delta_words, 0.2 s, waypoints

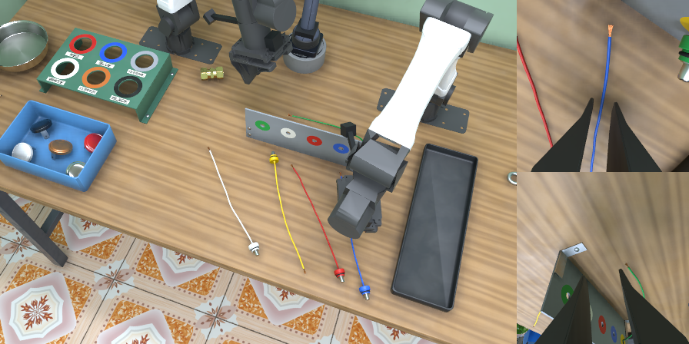R -22 809 705, 21 95 -23, 57 8 82, 30. L 171 880 455, -4 99 10, 100 4 -1, 18. Camera 911, -1 87 50, 100 1 0

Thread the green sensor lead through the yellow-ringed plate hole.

R right 0 tipaway 0 L right 1 down 7 tipaway 0
